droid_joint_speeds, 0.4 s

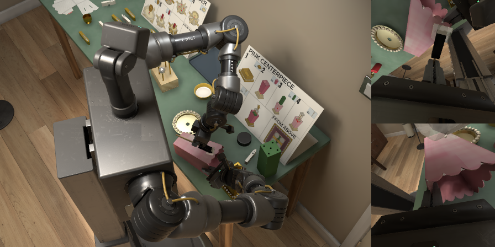R joints 57 -1 -129 71 -9 23 -138, 280 124 46, -48 67 -56, 82 58 0, 2. L joints 81 16 -117 127 -71 -2 -11, 256 168 191, -36 12 -92, -48 -87 7, 3. Torso joints 925. Base. Camera 91 -679 1565, 9 56 -82, 97 -24 -6

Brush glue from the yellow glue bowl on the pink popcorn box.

[-0.01, 0.00, 0.00, -0.01, 0.00, 0.01, 0.00, 1.00, 0.23, 0.08, -0.05, 0.16, 0.09, 0.13, 0.03, 1.00, 0.003, 0.000, 0.000, 0.000]
